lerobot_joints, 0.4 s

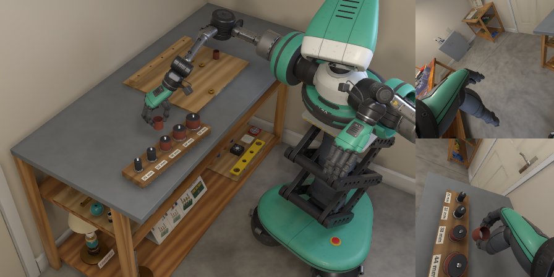R joints -33 104 53 105 71 -67 52, 577 -406 135, -1 -1 -100, 94 -34 -1, 30, tips 16 24 125, 23 68 125, 6 69 125, -10 43 56, -22 42 51. L joints 129 74 -69 125 91 -98 50, 441 250 308, 0 0 -100, -100 0 0, 96, tips 15 12 123, 21 -106 124, 4 -106 125, -13 -107 122, -28 -104 102. Torso joints 133. Base. Camera 1440 750 1337, -51 -54 -67, -73 69 1
{"right_j1.pos": -32.6, "right_j2.pos": 103.6, "right_j3.pos": 52.6, "right_j4.pos": 105.4, "right_j5.pos": 71.0, "right_j6.pos": -66.8, "right_j7.pos": 51.6, "right_grip.pos": 31, "right_thumb_x.pos": 15.5, "right_thumb_y.pos": 23.6, "right_thumb_z.pos": 124.6, "right_index_x.pos": 23.5, "right_index_y.pos": 68.4, "right_index_z.pos": 125.3, "right_middle_x.pos": 6.4, "right_middle_y.pos": 68.7, "right_middle_z.pos": 125.3, "right_ring_x.pos": -10.1, "right_ring_y.pos": 43.0, "right_ring_z.pos": 55.9, "right_little_x.pos": -22.1, "right_little_y.pos": 42.0, "right_little_z.pos": 50.9, "left_j1.pos": 128.8, "left_j2.pos": 74.5, "left_j3.pos": -68.7, "left_j4.pos": 125.4, "left_j5.pos": 91.2, "left_j6.pos": -98.4, "left_j7.pos": 50.3, "left_grip.pos": 100, "left_thumb_x.pos": 15.1, "left_thumb_y.pos": 12.0, "left_thumb_z.pos": 123.1, "left_index_x.pos": 21.1, "left_index_y.pos": -105.7, "left_index_z.pos": 124.2, "left_middle_x.pos": 4.0, "left_middle_y.pos": -106.2, "left_middle_z.pos": 125.3, "left_ring_x.pos": -12.5, "left_ring_y.pos": -106.9, "left_ring_z.pos": 121.5, "left_little_x.pos": -28.1, "left_little_y.pos": -104.4, "left_little_z.pos": 102.2, "t1.pos": 133.0, "forward.pos": 0.0, "left.pos": 0.0, "turn_left.pos": 0.0}

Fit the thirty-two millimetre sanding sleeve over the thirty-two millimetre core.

{"right_j1.pos": -39.7, "right_j2.pos": 121.4, "right_j3.pos": 54.6, "right_j4.pos": 91.9, "right_j5.pos": 76.6, "right_j6.pos": -61.4, "right_j7.pos": 56.2, "right_grip.pos": 16, "right_thumb_x.pos": 16.3, "right_thumb_y.pos": 34.9, "right_thumb_z.pos": 121.8, "right_index_x.pos": 22.8, "right_index_y.pos": 62.1, "right_index_z.pos": 123.6, "right_middle_x.pos": 6.2, "right_middle_y.pos": 62.7, "right_middle_z.pos": 123.2, "right_ring_x.pos": -10.4, "right_ring_y.pos": 42.4, "right_ring_z.pos": 56.2, "right_little_x.pos": -21.7, "right_little_y.pos": 42.1, "right_little_z.pos": 50.8, "left_j1.pos": 128.9, "left_j2.pos": 74.4, "left_j3.pos": -68.6, "left_j4.pos": 125.3, "left_j5.pos": 91.3, "left_j6.pos": -98.4, "left_j7.pos": 50.3, "left_grip.pos": 100, "left_thumb_x.pos": 15.1, "left_thumb_y.pos": 12.0, "left_thumb_z.pos": 123.1, "left_index_x.pos": 21.1, "left_index_y.pos": -105.7, "left_index_z.pos": 124.2, "left_middle_x.pos": 4.0, "left_middle_y.pos": -106.2, "left_middle_z.pos": 125.3, "left_ring_x.pos": -12.5, "left_ring_y.pos": -106.9, "left_ring_z.pos": 121.5, "left_little_x.pos": -28.1, "left_little_y.pos": -104.4, "left_little_z.pos": 102.2, "t1.pos": 132.8, "forward.pos": 0.1, "left.pos": 0.1, "turn_left.pos": 0.0}
